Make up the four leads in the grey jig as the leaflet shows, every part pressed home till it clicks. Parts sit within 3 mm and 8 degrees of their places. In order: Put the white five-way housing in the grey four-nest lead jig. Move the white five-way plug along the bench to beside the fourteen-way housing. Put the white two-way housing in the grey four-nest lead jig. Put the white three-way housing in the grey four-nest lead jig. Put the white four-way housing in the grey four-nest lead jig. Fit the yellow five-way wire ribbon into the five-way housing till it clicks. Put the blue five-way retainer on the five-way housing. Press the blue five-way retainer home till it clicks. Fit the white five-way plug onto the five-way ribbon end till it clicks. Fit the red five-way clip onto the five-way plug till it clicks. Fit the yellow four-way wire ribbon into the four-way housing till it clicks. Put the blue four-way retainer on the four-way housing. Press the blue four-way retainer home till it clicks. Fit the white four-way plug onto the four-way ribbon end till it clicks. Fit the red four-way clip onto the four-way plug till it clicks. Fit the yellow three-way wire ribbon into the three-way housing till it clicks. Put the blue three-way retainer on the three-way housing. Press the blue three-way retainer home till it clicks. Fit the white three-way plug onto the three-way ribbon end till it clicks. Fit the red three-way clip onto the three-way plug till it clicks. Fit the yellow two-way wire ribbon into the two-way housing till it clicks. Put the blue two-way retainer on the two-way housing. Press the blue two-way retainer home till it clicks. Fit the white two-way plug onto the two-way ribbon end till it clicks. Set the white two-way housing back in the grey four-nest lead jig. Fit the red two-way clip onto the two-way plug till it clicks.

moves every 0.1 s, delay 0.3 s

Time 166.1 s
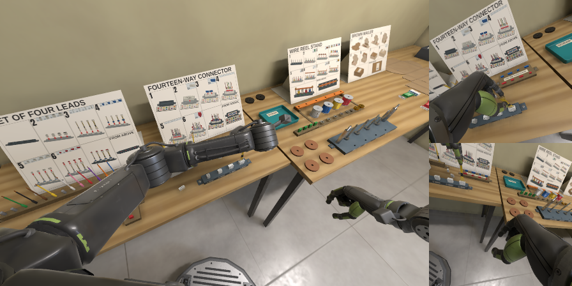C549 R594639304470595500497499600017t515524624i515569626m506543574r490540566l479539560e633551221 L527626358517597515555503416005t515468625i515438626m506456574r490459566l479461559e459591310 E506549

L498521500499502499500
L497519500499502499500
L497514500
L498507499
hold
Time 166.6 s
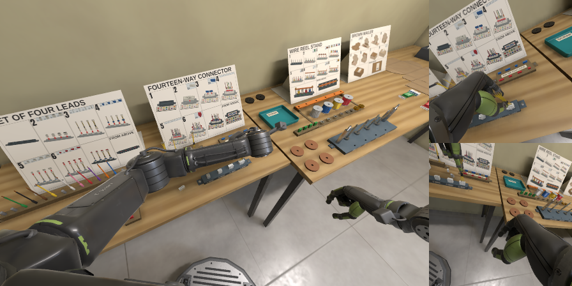C549 R594639304470595500497499600017t515524624i515569626m506543574r490540566l479539560e633551221 L527634358518597513553502415005t515468625i515438626m506456574r490459566l479461559e458594308 E506549

hold
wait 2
Lt500493499i500506500
hold
Lt500494500i501506500
Lt500496500i501506500
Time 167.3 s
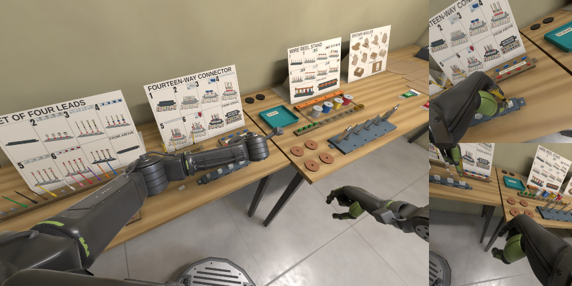C549 R594639304470595500497499600017t515524624i515569626m506543574r490540566l479539560e633551221 L526639358519597512552501415005t515468625i515438626m506456574r490459566l479461559e457596307 E506549

Lt500496500i501506499
Lt501497499i501504499
Lt501493497i501507497m500500498r500500499l500500499
Lt502488495i502511495m500500497r500500497l500500497
Lm500500497
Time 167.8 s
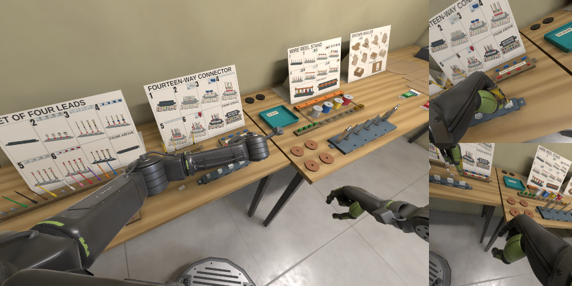C549 R594639304470595500497499600017t515524624i515569626m506543574r490540566l479539560e633551221 L526639358519597512552501415000t515461625i516446626m506456574r490459566l479461559e457596307 E506549

Lt501489496i502511496m500500497r500500497l501500497
Lm500500497r499500497l501499498
Lt501486495i502515494m500500497l501499498
Lt503477490i504524488m500500497r500500497l500500498
Lt504471486i506529484m500500497l500500498
